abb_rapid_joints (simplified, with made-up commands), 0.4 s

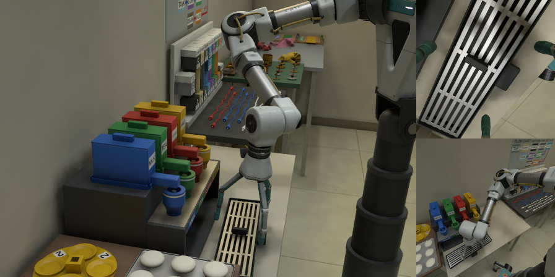R joints 75 17 -120 110 58 -67 -53, 421 29 59, 6 -3 -100, -93 37 -7, 154, tips 0 -84 200, 72 42 200, -72 42 200. Torso joints 457. Base. Camera 765 1079 742, -20 -91 -37, -98 20 3
MoveAbsJ [75.4,17.3,-120.4,110.3,58.4,-66.8,-53.2], v10, fine, tool0;
g_MoveTo 153.6;
Set_thumb [0.0,-83.6,199.6];
Set_index [71.9,41.6,199.5];
Set_middle [-71.7,41.8,199.6];
Set_torso [456.8];
Set_base [0.0,0.0,0.0];

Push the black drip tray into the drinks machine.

MoveAbsJ [74.8,17.3,-121.0,109.7,57.6,-66.1,-53.7], v10, fine, tool0;
g_MoveTo 155.4;
Set_thumb [0.0,-84.3,199.6];
Set_index [72.9,42.0,199.4];
Set_middle [-72.7,42.5,199.5];
